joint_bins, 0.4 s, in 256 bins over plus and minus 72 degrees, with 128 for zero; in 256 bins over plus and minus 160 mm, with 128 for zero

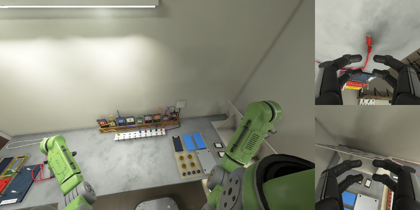R joints 46 -18 72 85 27 -127 154, 355 -593 326, 17 -62 -76, -97 -26 0, 21, tips 19 -18 131, 18 18 130, -18 18 131, -18 -18 130. L joints 38 8 24 71 17 -119 20, 399 569 61, -15 38 -91, -93 -37 0, 22, tips 18 19 131, 18 -19 130, -18 -19 131, -18 19 131. Torso joints 805. Base. Camera 114 -12 806, 71 -11 -69, -15 -99 0

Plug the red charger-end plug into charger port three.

128 128 128 128 128 128 128 42 128 128 128 128 128 128 128 128 128 128 128 128 128 128 127 127 127 130 128 46 128 128 128 128 128 128 128 128 128 128 128 128 128 128 128 128
